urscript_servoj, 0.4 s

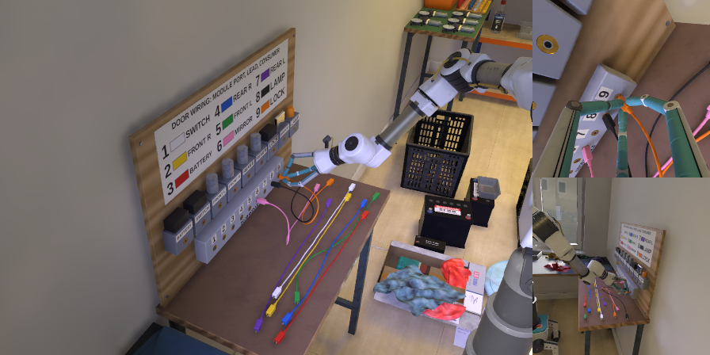R joints 64 60 -116 84 -23 -30 -53, 688 -411 84, 81 -7 -59, -59 5 -81, 7, tips 0 -2 197, 9 9 199, -12 10 198. Torso joints 486. Base. Camera 268 869 1025, 29 -76 -58, -93 -36 0
servoj([1.1176, 1.0475, -2.0212, 1.4618, -0.4098, -0.5243, -0.9269])
rq_move(244)
set_thumb([0.000, -0.002, 0.197])
set_index([0.009, 0.009, 0.199])
set_middle([-0.012, 0.010, 0.198])
set_torso([0.486])
set_base([0.000, 0.000, 0.0000])

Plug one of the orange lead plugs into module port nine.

servoj([1.1824, 1.0991, -2.0747, 1.5980, -0.2882, -0.5944, -1.0356])
rq_move(240)
set_thumb([0.000, -0.004, 0.197])
set_index([0.010, 0.009, 0.199])
set_middle([-0.013, 0.010, 0.198])
set_base([0.000, 0.000, 0.0002])
